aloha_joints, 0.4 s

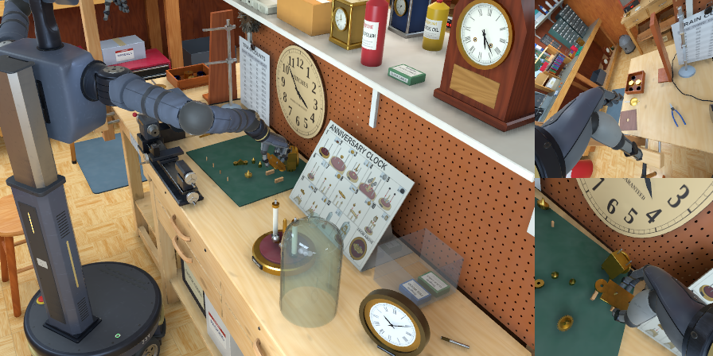R joints 87 102 -113 105 49 -37 56, 400 -593 86, 2 -1 -100, 87 -50 2, 39, tips 15 19 124, 24 73 126, 7 74 125, -10 42 56, -22 42 51. L joints 109 43 -71 102 78 -98 56, 541 175 456, 0 0 -100, -100 0 0, 96, tips 15 12 123, 21 -106 124, 4 -106 125, -13 -107 122, -28 -104 102. Torso joints 717. Base. Camera -1114 -1381 1111, 74 40 -54, 48 -88 0
[1.898, 0.743, -1.246, 1.772, 1.362, -1.717, 0.976, 1.00, 0.015, 0.012, 0.123, 0.021, -0.106, 0.124, 0.004, -0.106, 0.125, -0.013, -0.107, 0.122, -0.028, -0.104, 0.102, 1.518, 1.784, -1.966, 1.829, 0.860, -0.649, 0.983, 0.41, 0.015, 0.019, 0.124, 0.024, 0.073, 0.126, 0.007, 0.074, 0.125, -0.010, 0.042, 0.056, -0.022, 0.042, 0.051, 0.717, 0.000, 0.000, 0.000]

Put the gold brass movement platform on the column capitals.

[1.892, 0.748, -1.248, 1.782, 1.358, -1.712, 0.981, 1.00, 0.015, 0.012, 0.123, 0.021, -0.106, 0.124, 0.004, -0.106, 0.125, -0.013, -0.107, 0.122, -0.028, -0.104, 0.102, 1.503, 1.990, -1.886, 1.852, 1.071, -0.617, 0.663, 0.26, 0.016, 0.031, 0.122, 0.023, 0.066, 0.125, 0.006, 0.068, 0.124, -0.010, 0.042, 0.057, -0.021, 0.041, 0.051, 0.720, 0.000, 0.000, 0.000]
